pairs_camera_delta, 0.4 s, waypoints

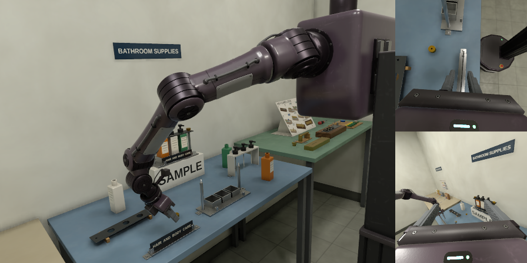R 395 -291 1176, -99 15 -5, -7 -10 99, 110. L -91 303 921, 45 71 54, 67 13 -73, 30. Base. Camera 589, -7 -97 -22

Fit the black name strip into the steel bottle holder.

R: position x=+0 y=+0 z=+0 rotation rx=+0.1 ry=+0.0 rz=+0.1 | L: position x=+7 y=+62 z=+10 rotation rx=-0.5 ry=+0.4 rz=-0.4
